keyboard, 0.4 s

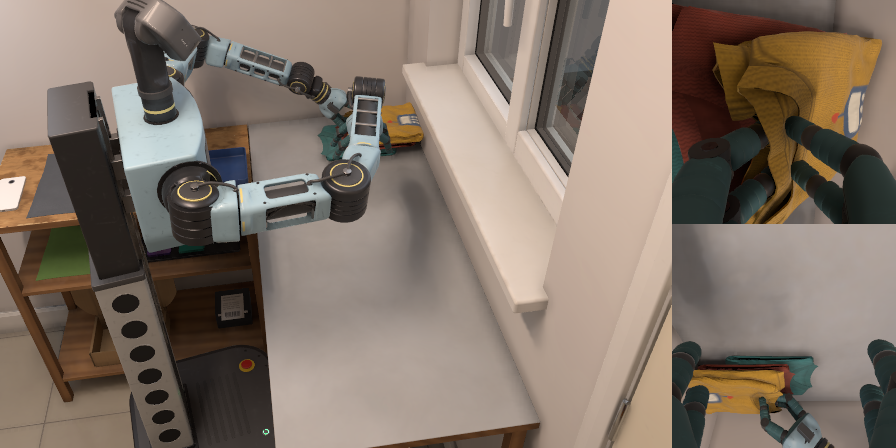R 34 939 1404, -6 91 42, -99 0 -14, 112, tips 18 -66 131, 19 66 131, -19 66 131, -19 -66 131. L 31 1046 1689, 70 70 10, 70 -71 10, 0, tips 19 7 132, 19 -7 133, -19 -3 132, -19 12 131. Base. Camera 1119, -2 65 76, 100 3 0

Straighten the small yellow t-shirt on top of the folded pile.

L> a6 s1
